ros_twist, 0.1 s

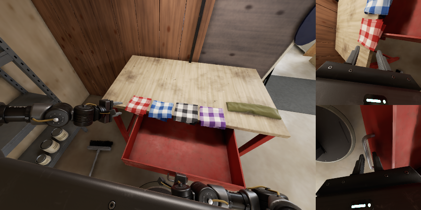R 229 -68 732, 36 -1 -93, 93 -2 36, 24. L 498 307 920, 73 -29 -62, -64 2 -77, 50. Base. Camera 126 15 1457, 63 12 -77, 18 -98 0

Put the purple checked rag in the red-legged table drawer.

right_twist: {linear: {x: -0.021, y: -0.002, z: 0.050}, angular: {x: 0.00, y: 0.00, z: 0.00}}
right_gripper: {position: 0.024}
left_twist: {linear: {x: 0.000, y: 0.000, z: 0.000}, angular: {x: 0.00, y: 0.00, z: 0.00}}
left_gripper: {position: 0.050}
cmd_vel: {linear: {x: 0.000, y: 0.000}, angular: {z: 0.00}}
